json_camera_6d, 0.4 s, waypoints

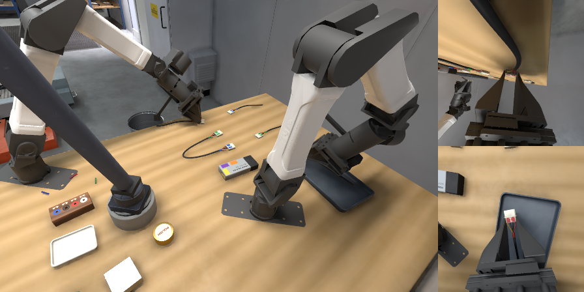R 249 18 647, -38 46 80, 66 -47 59, 20. L -77 -97 807, 70 54 46, 0 -65 76, 22. Camera 464, 6 -76 -64
{"right": {"position": [0.249, 0.018, 0.647], "rotation": [-0.645, -0.753, 0.131, 0.663, -0.466, 0.586], "gripper": 0.020}, "left": {"position": [-0.077, -0.097, 0.807], "rotation": [-0.710, 0.540, 0.452, -0.004, -0.646, 0.764], "gripper": 0.022}}

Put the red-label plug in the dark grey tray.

{"right": {"position": [0.249, 0.021, 0.649], "rotation": [-0.646, -0.752, 0.130, 0.661, -0.466, 0.588], "gripper": 0.010}, "left": {"position": [-0.076, -0.096, 0.807], "rotation": [-0.710, 0.541, 0.452, -0.002, -0.643, 0.766], "gripper": 0.040}}
